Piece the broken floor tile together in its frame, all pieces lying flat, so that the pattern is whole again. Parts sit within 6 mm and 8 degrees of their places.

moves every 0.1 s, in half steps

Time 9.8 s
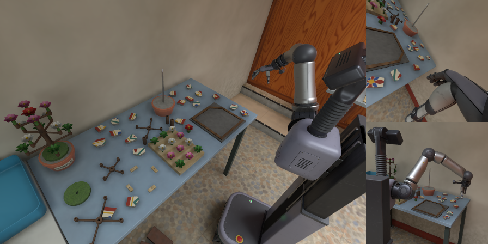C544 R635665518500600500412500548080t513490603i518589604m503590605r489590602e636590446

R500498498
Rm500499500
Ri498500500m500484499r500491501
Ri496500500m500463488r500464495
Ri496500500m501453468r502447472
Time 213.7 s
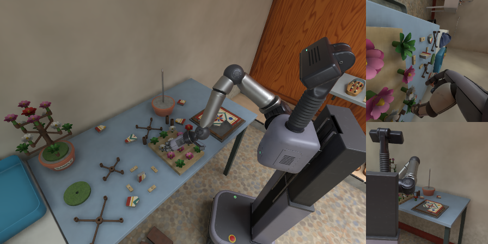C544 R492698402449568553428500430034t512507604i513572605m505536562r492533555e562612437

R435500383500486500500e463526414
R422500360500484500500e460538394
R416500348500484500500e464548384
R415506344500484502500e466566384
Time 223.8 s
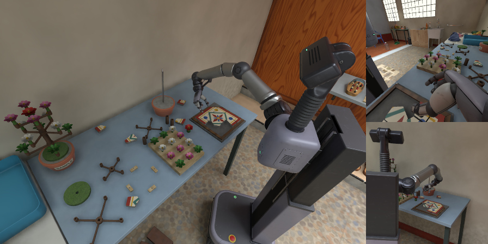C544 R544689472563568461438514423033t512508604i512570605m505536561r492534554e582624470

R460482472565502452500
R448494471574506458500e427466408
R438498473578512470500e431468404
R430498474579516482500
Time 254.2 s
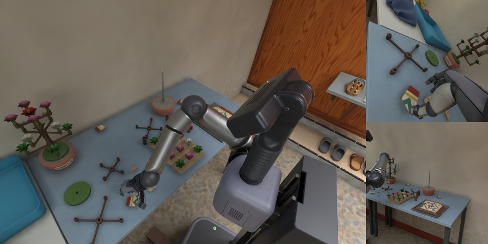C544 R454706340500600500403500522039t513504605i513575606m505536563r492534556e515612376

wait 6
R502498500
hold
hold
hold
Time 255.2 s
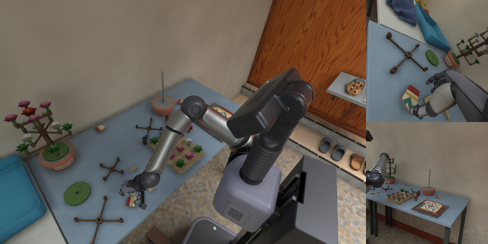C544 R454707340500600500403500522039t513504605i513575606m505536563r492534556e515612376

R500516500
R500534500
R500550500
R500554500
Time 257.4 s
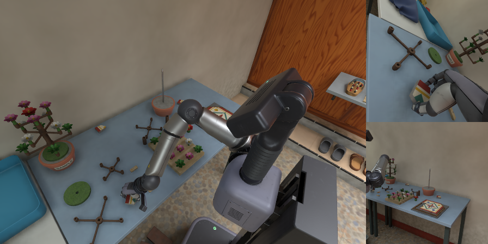C544 R454710341500600500403500523028t513511604i513566606m505537559r492534553e513616376

R490372535508502502500m500500497r500500498e555424521
R481380563514502503500r500500498
R473394598518504505500
R471406620522504503500m500500497r500500498
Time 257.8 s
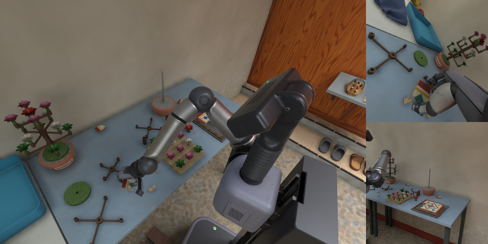C544 R451692351498600507403497524028t513510605i513566605m505537556r492534550e521605380

R475414636524506503500
R484418643524506499500
R494422645524508497500m500501498r500501498e553478551
R502422646522508495500
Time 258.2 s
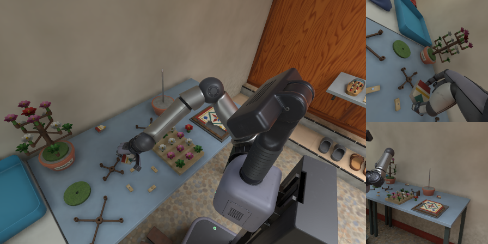C544 R448679374499598520404494526028t513510605i513566605m505537553r492535548e529599387

R514428649522508493500
R522428649520506491500
R534434650517506489500r500501499e563492555
R544436648515506487500e565498556
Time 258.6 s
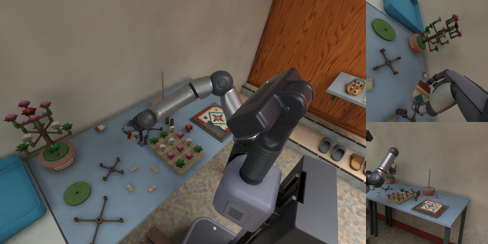C544 R452668398505595529404496529029t513510605i513566605m505538553r492535547e539597395

R556442647513506483500e567502558
R566448645511504481500e569506554
R576454640509504479500e573510554
R584458638507502480500
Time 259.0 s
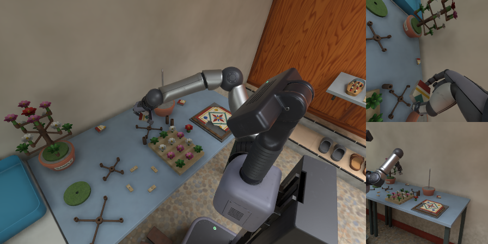C544 R463660421515593534405503532029t513510605i513566605m505538553r492536547e550598404

R593466633503500478500
R601474629499498478500
R611482622495494476500e585534551
R617490616491492476500e587542551
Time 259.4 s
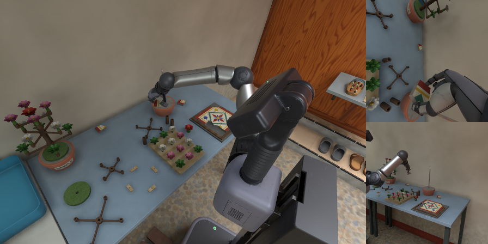C544 R479656442525591534406515530029t513510605i513566605m505538553r492536547e562601411

R624500609489488477500
R628510601485486479500
R631520591483482481500
R633528581479478483500
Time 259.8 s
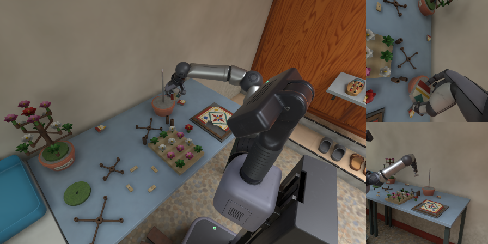C544 R500658458533590528406527521029t513510605i513566605m505538553r492536547e576609418

R634538571477474487500e590580533
R634548561473470489500e588592529
R631558551472466496500e584614527
R628566539470462498500e575630522
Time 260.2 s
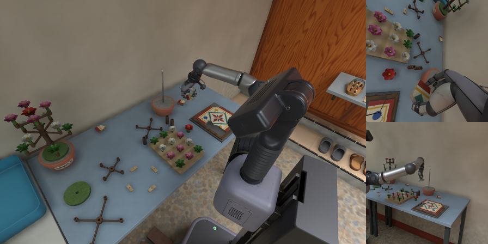C544 R521666467533592520406533502029t513510605i513566605m505538553r492536547e590622423

R622574527470460504500e571640512
R617582516470458510500
R612588506471456516500
R604592496473454522500e557606479
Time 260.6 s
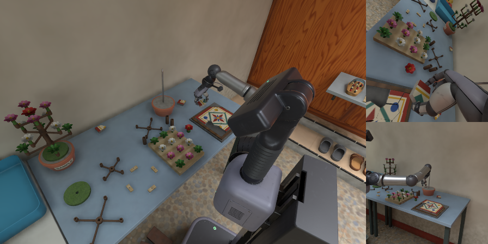C544 R539679470523597512407526475029t513510605i513566605m505538553r492536547e601644424

R593596485473454528500t502516498
R583600477476454531500
R565606476480460531500
R547610477485468527500
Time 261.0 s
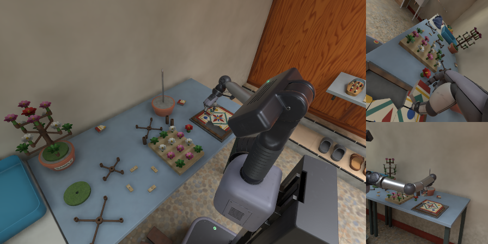C544 R551695466505600503413506451029t514510605i513566605m505538553r492536547e608658420

R527602482
R513584489
R504554496
R500530498
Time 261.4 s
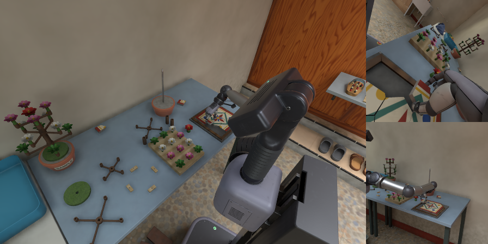C544 R553708465500600500416500446029t514510605i513566605m505538553r492536547e610663418

hold
R500504498500500500500
hold
hold
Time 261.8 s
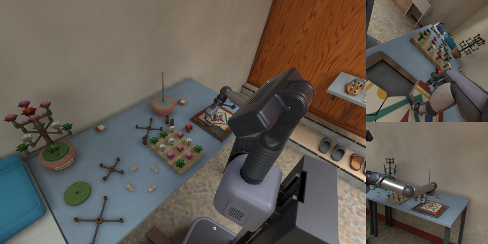C544 R553709465500600500416500446029t514510605i513566605m505538553r492536547e610663418

hold
R498498498
hold
R496500496498500498500
R494504494494500494500
R492508492491498490500
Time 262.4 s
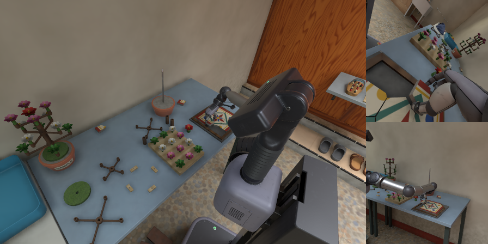C544 R553710464501600498416500446029t514510605i513566605m505538553r492536547e610662418

R492506492489498487500
R496506496489500487500
R498506498491500490500
R500506500
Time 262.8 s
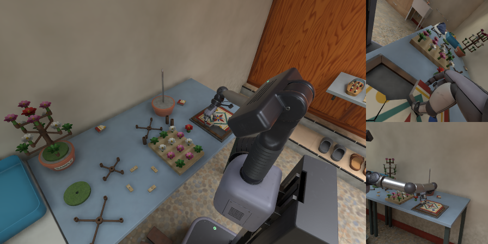C544 R552711464508599493416502445029t514510605i513566605m505538553r492536547e607657421

R498506500
R498506502
R500504502
R502502504
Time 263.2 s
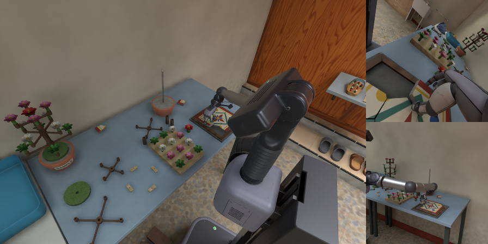C544 R552712464508599492416502445029t514510605i513566605m505538553r492536547e605655422

R502500502
R502500502
hold
hold
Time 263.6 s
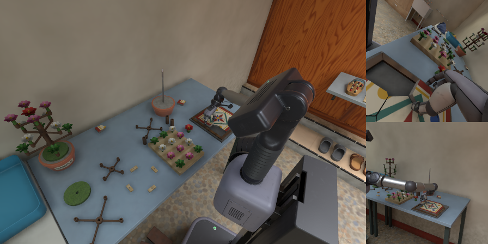C544 R553713465508599492416502445029t514510605i513566605m505538553r492536547e605654422

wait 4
R498498496
hold
hold
hold
Rt500512499i501489499
R498498496t500504500i500496500
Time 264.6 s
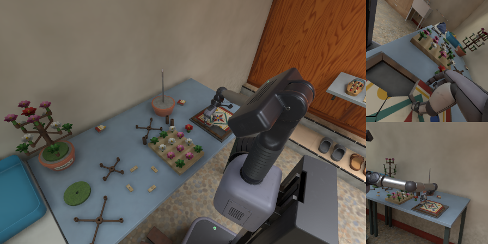C544 R553713465508599492416502445029t514510605i513566605m505538553r492536547e605654422

Rt500499500i500501500
R498494496t500498500i500502500
R500476498t500497500i500503500
R500458498500506500500t500497500i500503500
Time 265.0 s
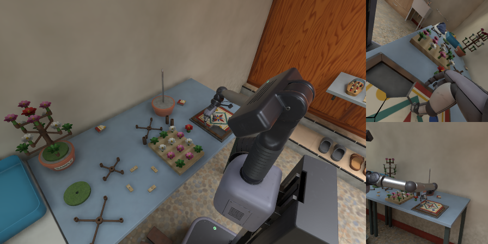C544 R552711465508599492416502445033t514507605i513569605m505538553r492536547e605654422

R502450498502528502500t500498500i500503500m500499503r500499503
R506454498504554502500t499499500m500499506r500499504
R510460497506578504500t499500500m500499507r500500505
R510466497508592504500m500500505r500499505
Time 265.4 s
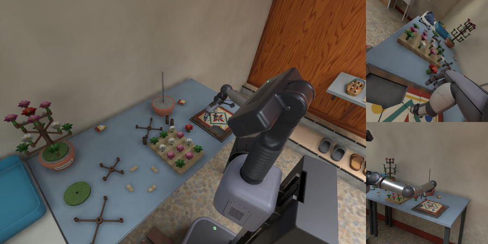C544 R553705464505600493405502470035t513506605i513571605m505536559r492535551e611663417

R508466500510598503500m500500504r500499504
R504468500510600503500r500499503e549552437
R502468500510598501500e541540444
R502472498508592502500r500500501e533530452
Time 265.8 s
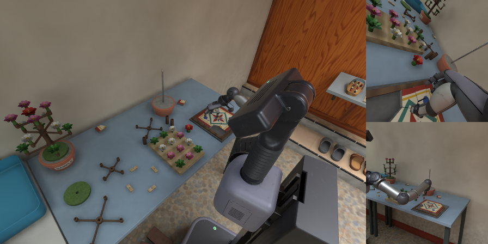C544 R554700465501600497403501523035t513506605i513571605m505536562r492534555e619672407

R502476498506576502500e524518465
R500482498506558502500e517512475
R500488498504536500500
R498494498
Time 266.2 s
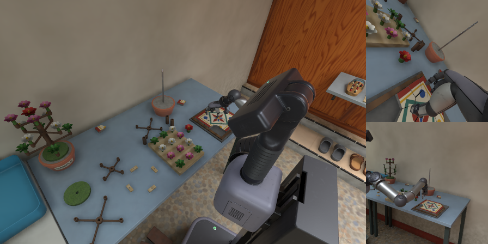C544 R554697465500600500414500552035t513506605i513571605m505536562r492534555e622675402

R498496498500508500500
hold
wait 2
R498500498
B500498505
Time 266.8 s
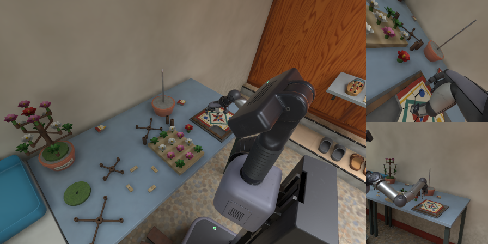C544 R554697465500600500415500553035t513506605i513571605m505536562r492534555e623675402

B500495513
B500491523
B499488533
B499484542
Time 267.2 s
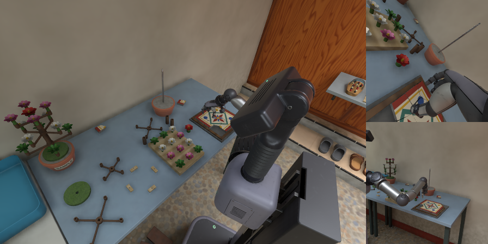C544 R547697466500600500412500548035t513506605i513571605m505536562r492534555e619675408

B500481550
B500478558
B500476565
B500474571
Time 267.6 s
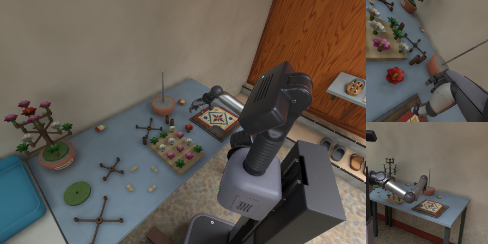C544 R527697468500600500406500533035t513506605i513571605m505536562r492534555e608675422

B501472576
B501470580
B500469583
B500469584
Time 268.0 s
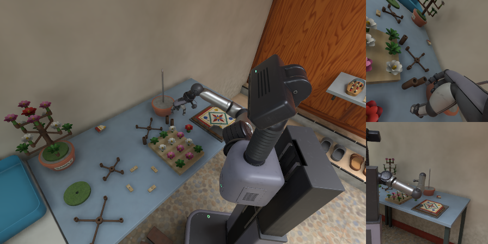C544 R499697466500600500401500511035t513506605i513571605m505536562r492534555e589675440

B501469585
B501469584
B501469582
B500470579
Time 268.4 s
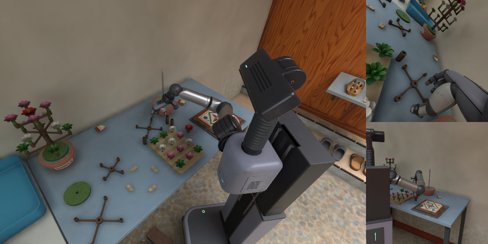C544 R471697456500600500401500487035t513506605i513571605m505536562r492534555e564675453

B500472575
B500474570
B500477564
B500479557
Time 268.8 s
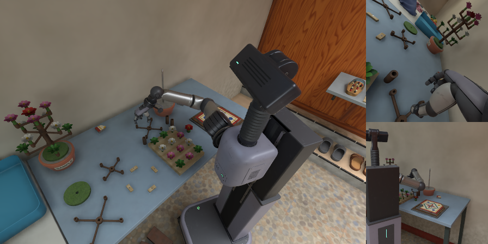C544 R450697443500600500406500466035t513506605i513571605m505536562r492534555e541675459

B500482548
B500485540
B500489531
B500492522
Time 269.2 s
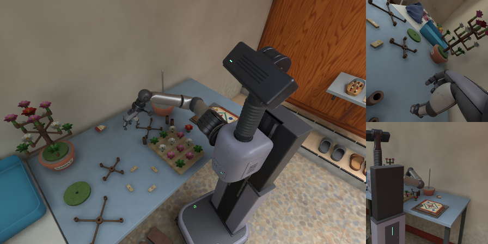C544 R438697433500600500411500455035t513506605i513571605m505536562r492534555e527675460

B500496511
hold
hold
R488498503500508500500
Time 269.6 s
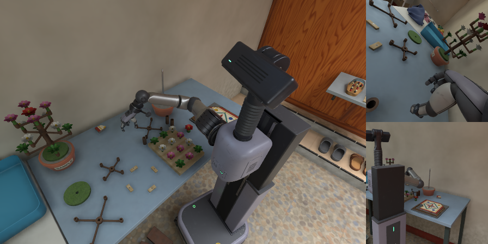C544 R437697432500600500411500453035t513506605i513571605m505536562r492534555e525675460

R473500512500518500500
R449500521500534500500
R431500528500548500500
R416498535500558500500
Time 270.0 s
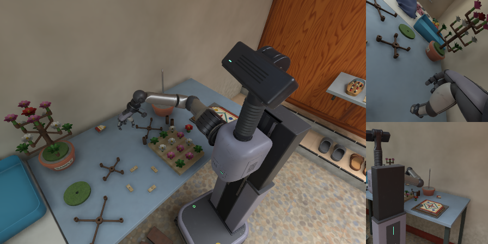C544 R430697434500600499406500467035t513506605i513571605m505536562r492534555e522672460

R404498539502566500500
R398498542502568502500
R396498542502570502500
R396498542502570502500
